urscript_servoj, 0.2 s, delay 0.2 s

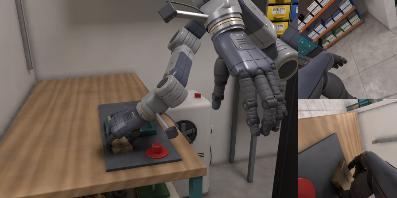R joints 5 41 -73 51 -11 -75 54, 577 -142 24, 0 -58 -82, 100 -6 4, 31, tips 15 15 124, 15 79 126, 6 44 73, -10 40 65, -21 40 58. L joints -34 42 34 88 -63 -106 59, 506 247 237, 0 0 -100, -14 -99 0, 96, tips 15 12 123, 21 -106 124, 4 -106 125, -13 -107 122, -28 -104 102. Torso joints 690. Base. Camera 831 571 421, -42 -84 -33, -89 46 -4
servoj([0.0941, 0.7211, -1.2716, 0.8944, -0.2003, -1.3153, 0.9508]) # right
rq_move(172) # right
set_thumb([0.015, 0.015, 0.124]) # right
set_index([0.015, 0.079, 0.126]) # right
set_middle([0.006, 0.044, 0.073]) # right
set_ring([-0.010, 0.040, 0.065]) # right
set_little([-0.021, 0.040, 0.058]) # right
servoj([-0.5932, 0.7248, 0.6013, 1.5336, -1.1027, -1.8527, 1.0327]) # left
rq_move(0) # left
set_thumb([0.015, 0.012, 0.123]) # left
set_index([0.021, -0.106, 0.124]) # left
set_middle([0.004, -0.106, 0.125]) # left
set_ring([-0.013, -0.107, 0.122]) # left
set_little([-0.028, -0.104, 0.102]) # left
set_torso([0.690])
set_base([0.000, 0.000, 0.0000])

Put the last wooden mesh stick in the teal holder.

servoj([0.1201, 0.7234, -1.2696, 0.9512, -0.2009, -1.3512, 0.9205]) # right
rq_move(214) # right
set_thumb([0.019, 0.059, 0.109]) # right
set_index([0.020, 0.036, 0.110]) # right
set_middle([0.007, 0.044, 0.069]) # right
set_ring([-0.010, 0.040, 0.061]) # right
set_little([-0.021, 0.040, 0.055]) # right
